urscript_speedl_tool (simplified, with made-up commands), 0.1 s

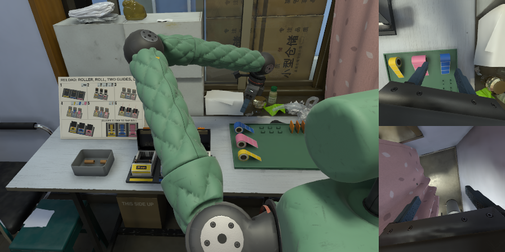R 845 450 922, 0 100 0, 100 0 -6, 110. L 224 566 995, -26 96 9, 35 0 94, 65. Base. Camera 726, -2 56 83, 100 4 0

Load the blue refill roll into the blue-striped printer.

right: speedl(in_tool([0.000, 0.000, 0.000, 0.00, 0.00, 0.00]), a=5)
right: rq_move(0)
left: speedl(in_tool([-0.073, 0.051, 0.144, 0.21, 0.12, -0.62]), a=5)
left: rq_move(114)
set_base([0.000, 0.000, 0.00])
